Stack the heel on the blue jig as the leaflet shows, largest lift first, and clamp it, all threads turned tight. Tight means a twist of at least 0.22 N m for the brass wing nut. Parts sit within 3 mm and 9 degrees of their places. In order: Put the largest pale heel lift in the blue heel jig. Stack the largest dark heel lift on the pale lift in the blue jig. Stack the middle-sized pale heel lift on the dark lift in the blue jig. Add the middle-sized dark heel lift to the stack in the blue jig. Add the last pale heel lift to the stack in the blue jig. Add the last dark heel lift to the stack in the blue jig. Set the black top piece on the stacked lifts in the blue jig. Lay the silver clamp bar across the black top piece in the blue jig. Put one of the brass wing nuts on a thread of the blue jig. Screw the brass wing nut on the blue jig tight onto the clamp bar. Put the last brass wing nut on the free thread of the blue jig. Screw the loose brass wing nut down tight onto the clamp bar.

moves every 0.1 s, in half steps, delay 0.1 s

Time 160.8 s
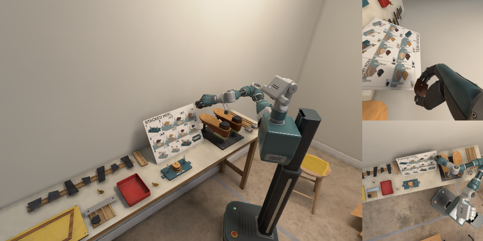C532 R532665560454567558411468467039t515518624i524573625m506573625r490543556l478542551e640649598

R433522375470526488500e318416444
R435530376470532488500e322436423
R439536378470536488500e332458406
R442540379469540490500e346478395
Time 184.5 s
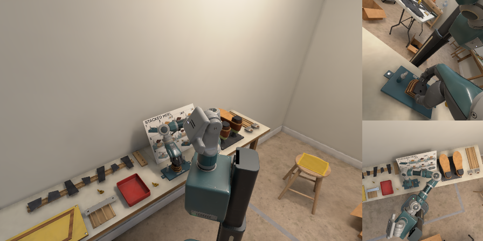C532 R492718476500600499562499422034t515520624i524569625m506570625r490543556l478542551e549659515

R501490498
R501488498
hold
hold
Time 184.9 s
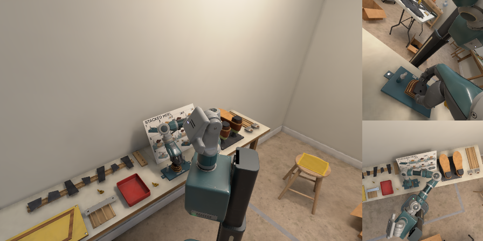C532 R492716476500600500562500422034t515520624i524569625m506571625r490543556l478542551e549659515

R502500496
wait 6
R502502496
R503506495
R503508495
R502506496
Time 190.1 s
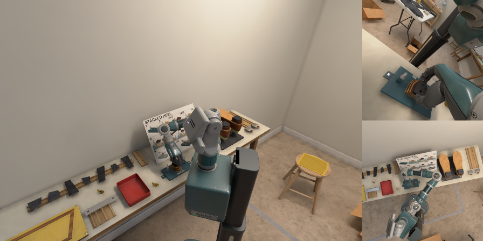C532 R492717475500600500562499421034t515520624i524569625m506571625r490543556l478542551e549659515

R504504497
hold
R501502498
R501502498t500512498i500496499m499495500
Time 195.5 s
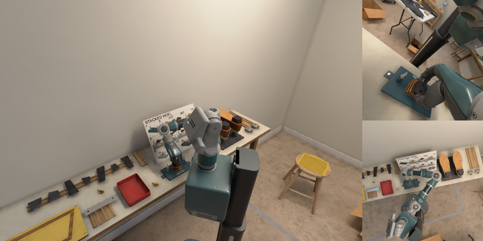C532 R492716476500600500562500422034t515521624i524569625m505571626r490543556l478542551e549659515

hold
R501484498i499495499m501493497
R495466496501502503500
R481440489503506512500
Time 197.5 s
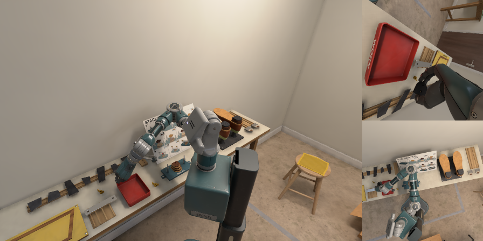C532 R416701433437563544480542411034t515521624i524569625m506571625r490543556l478542551e490645505

R445514396462548477500t502512498
R451512399460550472500
R457510400458550471500
R460510403456548472500e442524430
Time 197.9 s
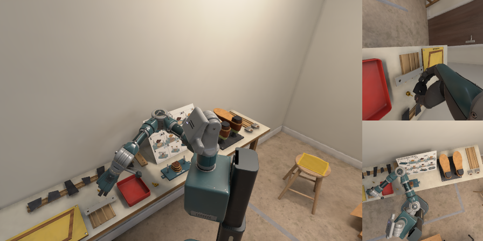C532 R405705413464584541456523413034t516521625i524569625m506571625r490543556l478542551e469648489

R463514407455548474500
R466524413456546477500
R474540421458542482500
R479562441466532488500
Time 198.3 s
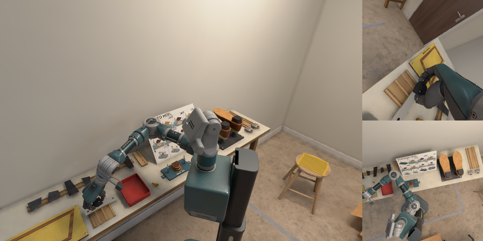C532 R399709394491598520432508427034t516521625i524569625m506570625r490543556l478542551e459654476

R488576461477522493500
R494568480487510498500
R500548491t500512497m500494498e499526493
R502524496499500502500
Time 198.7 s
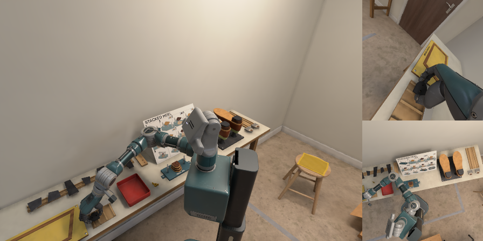C532 R396722386497600506423501436034t516521625i524569625m506570625r490543556l478542551e457666471

hold
hold
hold
R501506498
R501512498
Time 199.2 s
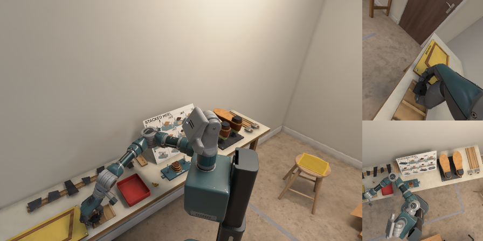C532 R396724386497600506423501436034t516521624i524569625m506571625r490543556l478542551e457667471

R503516499
R504512497
hold
Rt499511498
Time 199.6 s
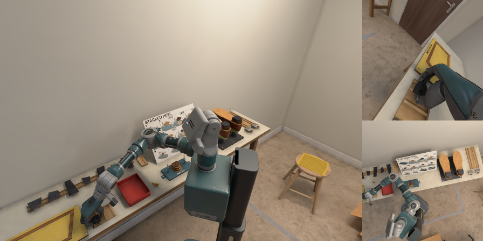C532 R396727386497600506423501436034t516521624i524569625m506571625r490543556l478542551e457669471

hold
hold
Rt500506499i500498499m500497499
Rt501500500i500501500m500499500
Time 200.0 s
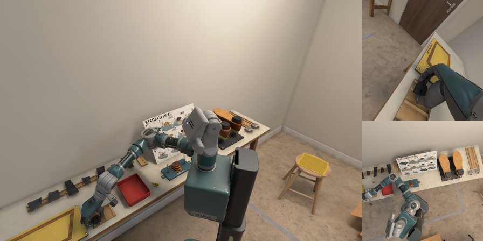C532 R396727386497600506423501436034t514521624i524569625m506571625r490543556l478542551e457669471

R501500498t501499500m500501500
Rt501498500i500502500m500501500
Rt500498500i500502500m500502500
Rt500497500i500503500m500503500
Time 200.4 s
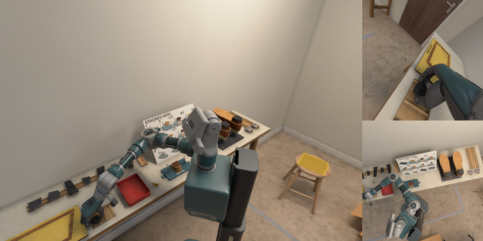C532 R396727386497600506423501436037t515519624i524570625m506572626r490543556l478542551e457669471

Rt500494500i500508500m500507500r500498504l500498503
Rt500496500
Rt500498500r500498507l501498506
Rl501500504
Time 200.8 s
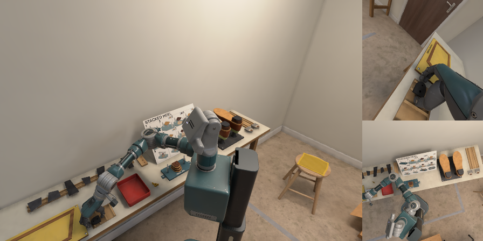C532 R396727386497600506423501436049t515514624i524577625m506578626r490542559l478540553e457669471

R501490498l501500502
R501472498498500499500r500500502l500500502
R500460500495502497500r500500502
R499462502491504496500
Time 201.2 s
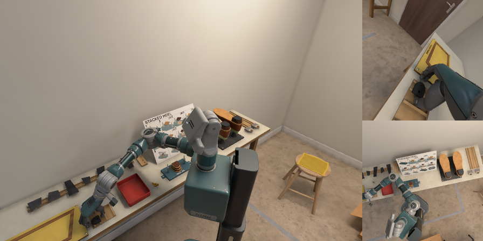C532 R396725386497600505423501436050t515514624i524579625m506580626r490541563l479540557e457668471

R498472504491504496500r500500502l500500501
Rl500500501
R501496498
hold
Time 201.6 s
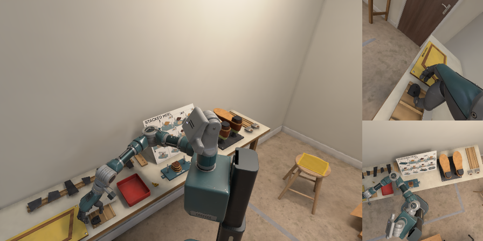C532 R396719387500600500422500438050t515514624i524579625m506580626r490541566l478540559e458666473

Rl501499501
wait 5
R502518496
R503536495
R503542495
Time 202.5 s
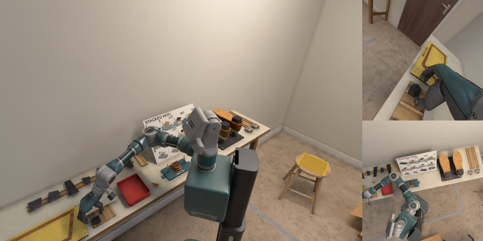C532 R396721387500600500422500438050t515514624i524579625m506580626r490541566l479539560e458667473

R502534496500498500500
R503522499
R503516499
hold
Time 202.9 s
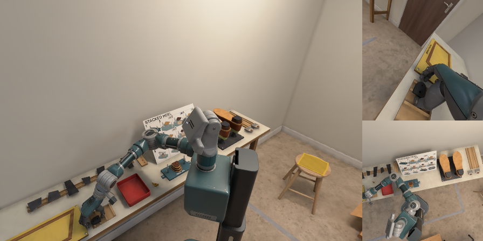C532 R396728386500600500422500437050t515514624i524579625m506580626r490541566l479539560e458671472

hold
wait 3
Rt500505500i499495500m500495499
hold
Rt500505500i500495500m500495500
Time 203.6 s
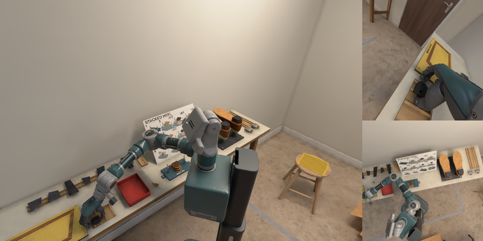C532 R396728386500600500422500437049t515515624i524578625m506579625r490541566l479539560e458672472

Rt500504500i500495500m500496500
Rt500504500i500496500m500496500
Ri500496500m500495500
Rt500499500i500495500m500499500
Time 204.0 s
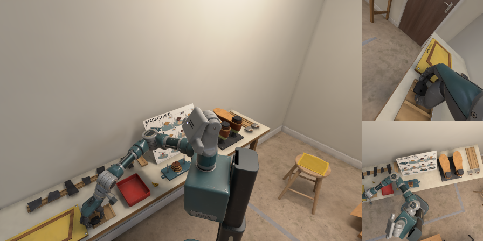C532 R396728386500600500422500437037t515520624i524572625m506573625r490541566l479539560e458672472

Rt500503500i500499500r500500499l500500499
Rt500509499i500498499m500498499r500500497l500500498
Rt501512498m500497499l501500497
R502492496t501508498r500500497e496486498
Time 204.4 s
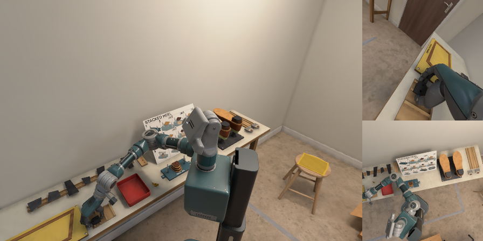C532 R396728386500600500422500437036t515520624i524570625m506572625r490541565l479539559e458672472

R502476496t501508499i499495500m500495499r500500497l501500497e497482501
R505446504504496502500t500507499e500468509
R510414516509490504500r500500497l500500498e502450514
R517396535516478512500t500509499i499495499r499500497l500500498e513434533
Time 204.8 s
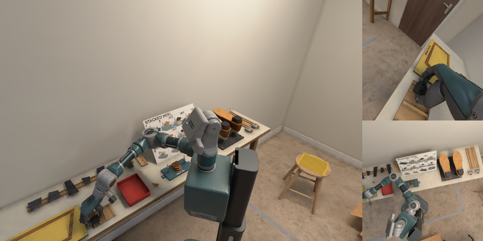C532 R396724387500600500423500437035t515521624i524570626m506572625r491540562l480539555e458668473

R530402554525464521500t501510498l500500498
R539422576531452528500t501511498m500494499r500501497l500501498
R544440585533446533500t501512498i499495499
R547456591534446536500m500494498r500501498l500501499e571468583
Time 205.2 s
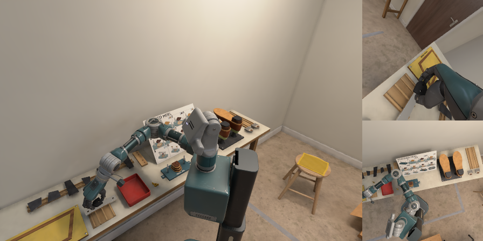C532 R401705398484598514439502421034t515521624i524570626m506571625r490540558l479539553e463655482

R549462592532446540500r499501499l500501499e586474588
R553462594530446539500e600482588
R557464598528448538500e615490584
R562462598529454536500r500501499l500501499
